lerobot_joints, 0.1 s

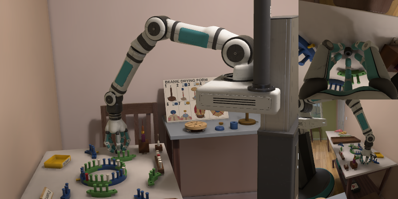R joints 1 68 78 0 34 -166, 659 -11 711, -1 0 -100, -97 26 0, 38, tips 0 -27 146, 26 -8 147, 16 22 147, -16 22 147, -26 -9 147. Torso joints 714. Base. Camera -321 1466 1339, 46 -86 -22, -88 -46 -5
{"j1.pos": 1.1, "j2.pos": 67.8, "j3.pos": 78.4, "j4.pos": -0.4, "j5.pos": 34.0, "j6.pos": -165.8, "grip.pos": 24, "thumb_x.pos": 0.0, "thumb_y.pos": -27.0, "thumb_z.pos": 146.5, "index_x.pos": 25.6, "index_y.pos": -8.1, "index_z.pos": 146.7, "middle_x.pos": 15.5, "middle_y.pos": 22.2, "middle_z.pos": 146.6, "ring_x.pos": -15.6, "ring_y.pos": 21.6, "ring_z.pos": 146.6, "little_x.pos": -25.8, "little_y.pos": -8.7, "little_z.pos": 146.8, "t1.pos": 714.4, "forward.pos": 0.0, "left.pos": 0.0, "turn_left.pos": 0.0}

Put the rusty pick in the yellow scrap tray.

{"j1.pos": 1.0, "j2.pos": 63.4, "j3.pos": 81.1, "j4.pos": -0.3, "j5.pos": 35.7, "j6.pos": -165.8, "grip.pos": 24, "thumb_x.pos": 0.0, "thumb_y.pos": -26.5, "thumb_z.pos": 146.5, "index_x.pos": 25.5, "index_y.pos": -7.9, "index_z.pos": 146.8, "middle_x.pos": 15.3, "middle_y.pos": 22.2, "middle_z.pos": 146.6, "ring_x.pos": -15.9, "ring_y.pos": 21.4, "ring_z.pos": 145.9, "little_x.pos": -26.2, "little_y.pos": -8.9, "little_z.pos": 147.0, "t1.pos": 714.5, "forward.pos": -0.1, "left.pos": 0.1, "turn_left.pos": 0.0}
